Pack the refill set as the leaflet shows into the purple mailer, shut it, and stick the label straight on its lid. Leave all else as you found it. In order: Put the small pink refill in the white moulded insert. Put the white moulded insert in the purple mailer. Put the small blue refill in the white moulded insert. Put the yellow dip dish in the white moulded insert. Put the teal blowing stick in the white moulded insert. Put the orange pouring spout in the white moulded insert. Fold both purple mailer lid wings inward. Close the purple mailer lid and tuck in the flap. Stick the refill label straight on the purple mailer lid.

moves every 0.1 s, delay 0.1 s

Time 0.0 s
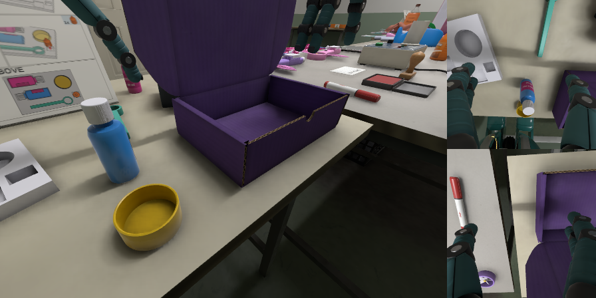C536 R552505342499600500422499437126t500425646i512574647m488574647e591399300 L461513303500600499577501563126t500575645i512426647m488426647e407462252 E461536

hold
R500497500 L500497500
R500491500e500491498 L500490500e501490499
R500482500501500501500e499481498 L500481500501500501500e503481497
R500475500e499474497 L500474501e504473495
R500471500e499473496 L500471500e505469495
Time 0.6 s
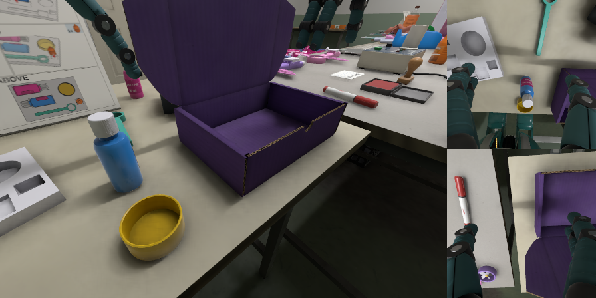C536 R552504342498600501422499437126t500425646i512574647m488574647e591400298 L461512302499600500577501563126t500575645i512426647m488426647e408463251 E461536

R500473500501500500500e500475497 L500473500500500500500e505470494
R500475500e502477498 L500475500501500500500e505471493
R500478500e503479500 L500478500e506472493
R500480500e503481502 L500480500e507473493
R500481500e504482501 L500480500500500501500e509473492
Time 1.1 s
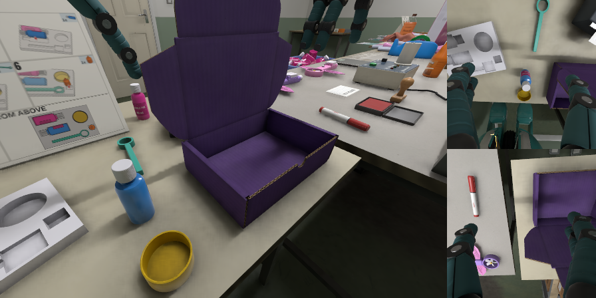C536 R553504340498600502422500437126t500425646i512574647m488574647e593399295 L462512301499600501577500563126t500575645i512426647m488426647e412459246 E461536

R501482500e505483501 L500481500e510474491
R501482500e505484501 L501483500500500500500e511475490
R500486499e503487503 L501487500499500499500e513477489
R500493500499500499500e498490506 Le514482488
R500501500498500499500e493495506 L500503499499500498500
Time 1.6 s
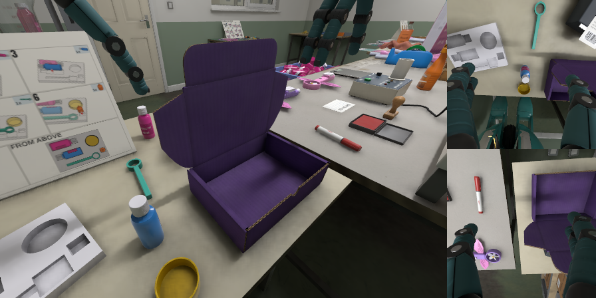C536 R554510339498600502422500437126t500425646i512574647m488574647e596407295 L463518300498600501577501563126t500575645i512426647m488426647e419461241 E461536

R500504500e495500504
R500504500 L500505499
hold
L500495501
E502500
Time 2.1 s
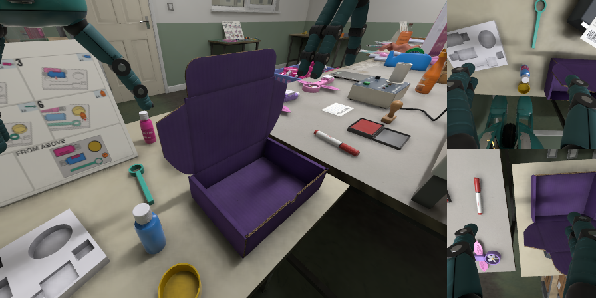C536 R554514339499600500422499437126t500425646i512574647m488574647e594409297 L463522300500600500577500563126t500575645i512426647m488426647e421463239 E461536

L500499500 E518498
E547494
E581489
E608486
E622484
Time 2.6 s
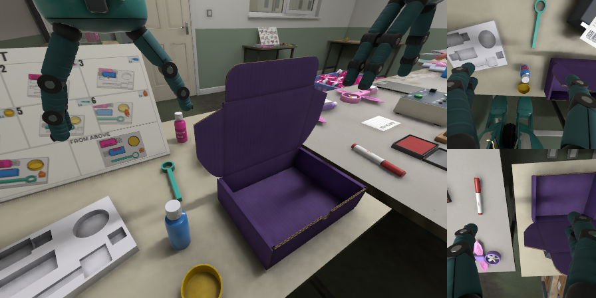C535 R571514330499600500413499451126t500425646i512574647m488574647e604409282 L475522306500600500587500550126t500575645i512426647m488426647e424463252 E471535

E618485
E598488
E564492
hold
hold
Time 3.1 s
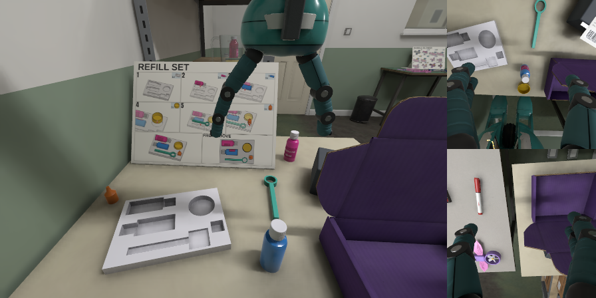C530 R616516276499600501400499507126t500425646i512574647m488574647e617411218 L523524310500600500600500494126t500575645i512426647m488426647e450465293 E504530

hold
hold
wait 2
L501488501500506501500t500497500i500503500m500503500
L502476501500512501500t500489500i500511500m500511500
L503468501500515500500t500488500i500512500m500512500
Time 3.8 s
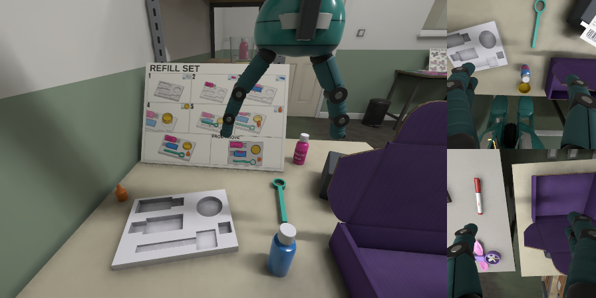C530 R617516274499600501400499510126t500425646i512574647m488574647e616411215 L525522309499600500599501488126t500575646i512427647m488427647e453464295 E506530

L502467502500516500500t500489500i500511500m500511500
L502466503500517500500t500492500i500511500m500511500
L502468502500517500500t500494500i500511500m500511500
L502471502500514500500t500495500i500511500m500511500
L502476501500511500500t500494500i500511500m500511500
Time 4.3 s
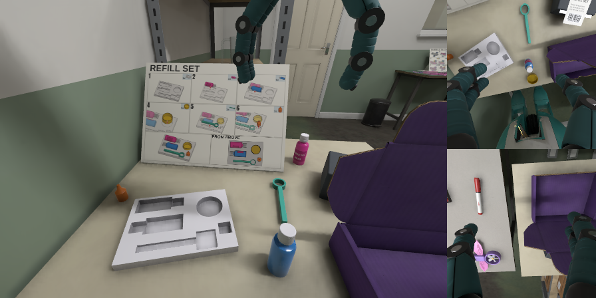C530 R617516274499600501400499510126t500425646i512574647m488574647e616411215 L526504311499600500591500459097t500559646i512445647m488445647e455454294 E506530

L501487500500507500500t500493500i500511500m500511500
L501496500t500492500i500511500m500511500
L500500500t500492500i500511500m500511500
Lt500491500i500510500m500510500
Lt500491500i500505500m500505500
